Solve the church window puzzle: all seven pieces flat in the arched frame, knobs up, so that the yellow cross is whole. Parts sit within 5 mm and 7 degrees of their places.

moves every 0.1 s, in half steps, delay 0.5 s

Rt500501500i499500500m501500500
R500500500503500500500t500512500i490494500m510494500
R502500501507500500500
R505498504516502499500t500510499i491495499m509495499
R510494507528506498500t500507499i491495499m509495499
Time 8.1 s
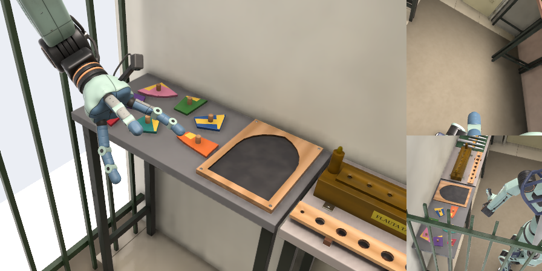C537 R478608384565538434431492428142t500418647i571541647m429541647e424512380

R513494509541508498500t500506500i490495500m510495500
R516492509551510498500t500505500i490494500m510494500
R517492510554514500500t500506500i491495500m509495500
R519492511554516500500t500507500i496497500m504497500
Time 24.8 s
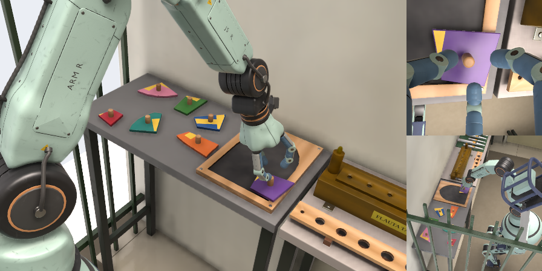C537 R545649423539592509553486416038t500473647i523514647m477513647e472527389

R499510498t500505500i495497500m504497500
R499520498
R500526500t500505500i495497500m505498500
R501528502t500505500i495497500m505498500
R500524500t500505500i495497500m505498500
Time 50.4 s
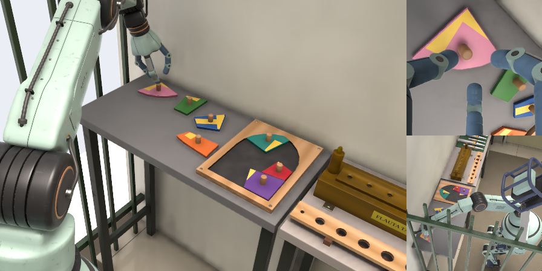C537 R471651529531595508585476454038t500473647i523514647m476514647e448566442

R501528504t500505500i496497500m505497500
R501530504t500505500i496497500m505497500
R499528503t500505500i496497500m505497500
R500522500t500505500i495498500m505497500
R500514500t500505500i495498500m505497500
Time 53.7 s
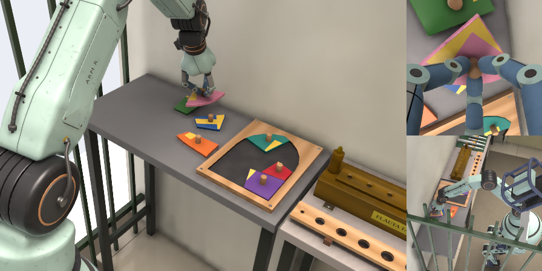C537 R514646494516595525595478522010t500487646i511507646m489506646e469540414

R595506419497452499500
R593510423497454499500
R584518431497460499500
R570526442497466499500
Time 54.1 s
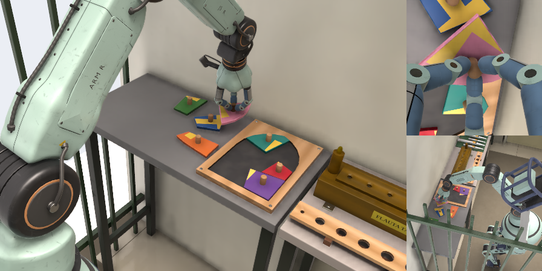C537 R534646476507596527582479554010t500487646i511507646m489506646e480540407

R547526459499476498500
R530520473499484498500
R514510488
hold
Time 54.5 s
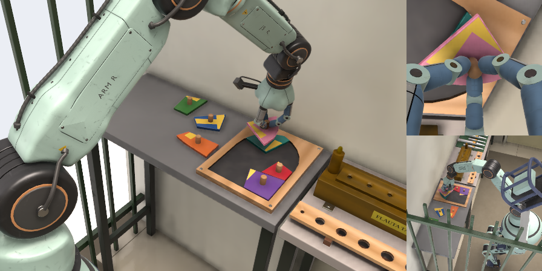C537 R552648461498596527562480576010t500487646i511507646m489506646e492546402

hold
hold
R498506501499500498500
R497512502498500497500m515489490
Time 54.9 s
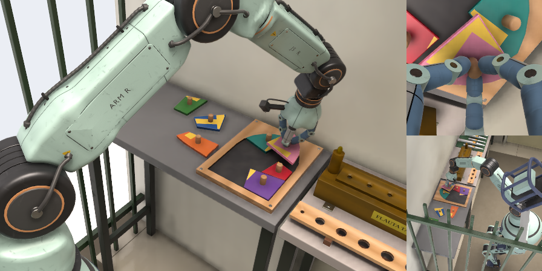C537 R561653453494596526549481585010t500487646i511507646m489506646e499551401

R497516502
R498518501499500498500
R498518501
R498516501
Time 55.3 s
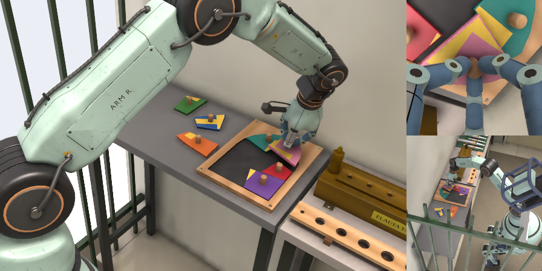C537 R561653453494597525549480585010t500487646i511507646m489506646e499551401

R500512500
R500510500
R500506500
hold
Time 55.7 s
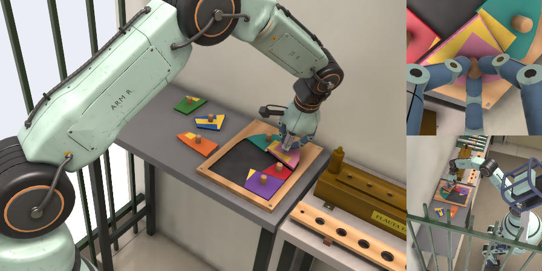C537 R561657454496597524548481585010t500487646i511507646m489506646e499552402

hold
Rt500506497i493496496m508495495
R501500502t500499500i499500500m501500500
R501496502t500498500i502501500m498501500
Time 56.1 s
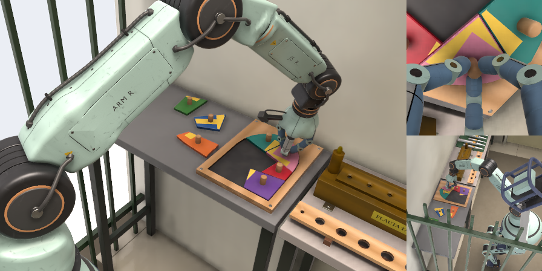C537 R561659454496597524548481585010t500487646i511507646m489506646e499553402

R500488500t500496500i503502500m496502500
R500474500t500490500i509505500m490506500
R499462498t500488500i510506500m489507500
R491456501t500491500m492505500
R481456503500502500500t500496500
R459464507501504502500
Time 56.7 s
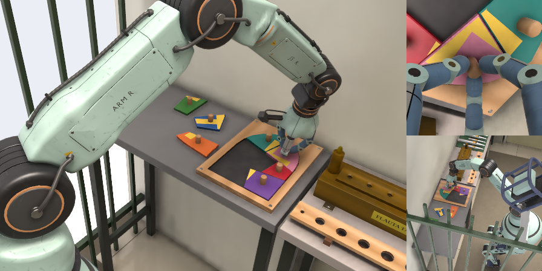C537 R561659454496597524548481585014t500485646i513508646m487507647e499553402

R436476511502508503500
R414488515504510502500
R395496519504510502500
R389498520504512502500
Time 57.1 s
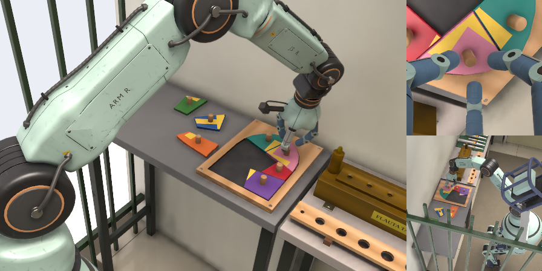C537 R559649454496597524549480585037t500473646i523513646m477513647e495548401

R391500519505512504500
R392502518505512504500
R392504518505512504500
R401514517505510504500
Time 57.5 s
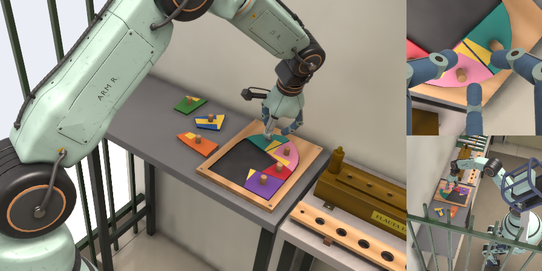C537 R544646457497596527554479582038t500473646i523514646m477514647e484538399

R421522514504508502500
R444524510502506503500
R466520506502504503500
R483512504
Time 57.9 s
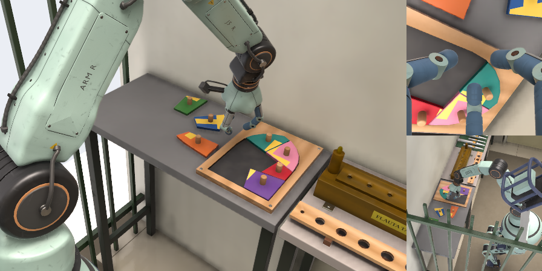C537 R517646461498595531563477574038t500473646i523514646m477514647e472530397

hold
hold
hold
R500510500t500504500i497498500m504497500
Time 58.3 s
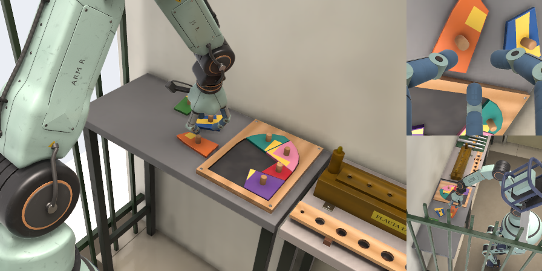C537 R505651463498594533567477571038t500473646i523514646m477514647e468529398

R499522498
R499528498t500504500i497498500m504497500
R502530499t500504500i497498500m505498500
R502528499t500504500i497498500m505498500
R500522500t500504500i497498500m505498500
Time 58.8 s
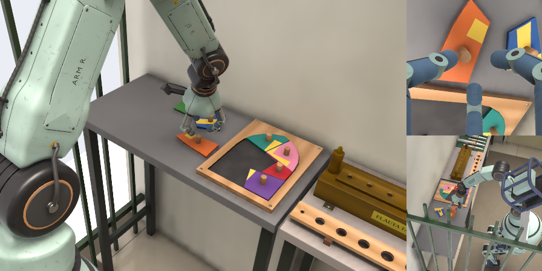C537 R503652464498594533567477570037t500473646i523514646m477513647e468529398

R500514500t500504500i497498500m505497500
R500510500t500504500i497498500m505497500
Rt500504500i496498500m505497499
Rt500504500i496498500m505497499
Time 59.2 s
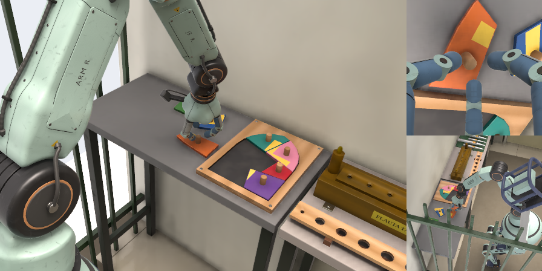C537 R503658463498594533567477571027t500478646i520511646m482510647e471532401

Rt500504500i496498500m505497500
Rt500501500i499500500m501499500
Rt500505497i493496496m507496495
Rt500510494i487492492m513492491
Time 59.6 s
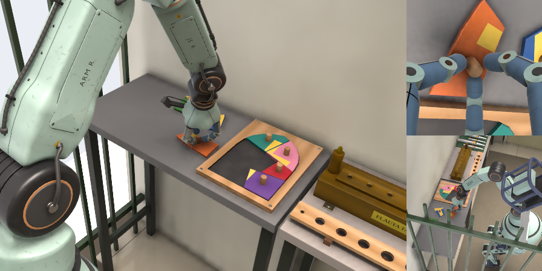C537 R503661463498594533567477571017t500483646i516509646m488507647e472533403

Rt500513493i484491490m516490489
Rt500512494m515491490
hold
R500492500
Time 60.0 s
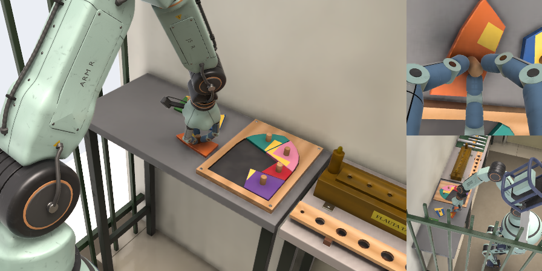C537 R503661463498594533567477571012t500485647i514508647m490506647e471533402

R500484500i485492492
R502470499500504500500
R506460498500510500500
R514454496500522500500
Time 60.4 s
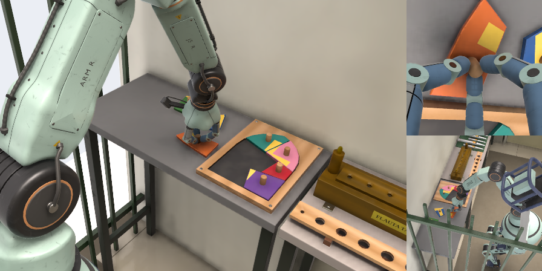C537 R503661463498594533567477571010t500487646i513507646m491506646e471533403

R521458491497532499500
R527464490497544499500
R531470489498552501500
R535482487498556501500
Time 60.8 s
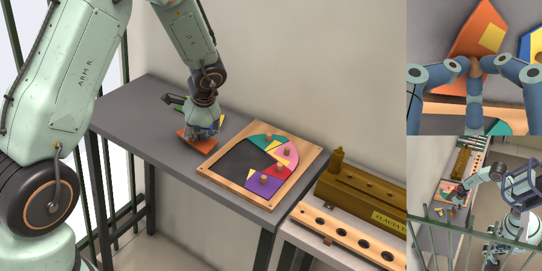C537 R504655463499594533569477568010t500487646i513507645m491505646e469530399

R535494487498556501500
R536500489498556501500
R536502489498558501500
R535500487498558501500
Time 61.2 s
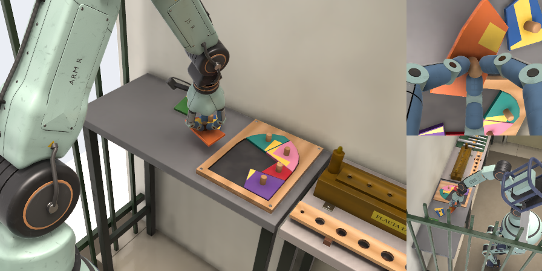C537 R509648461508595531585477548010t500487646i513507645m491505646e465527395

R535500487498558501500
R535504487498558501500
R536510489498556501500
R531518489500550500500
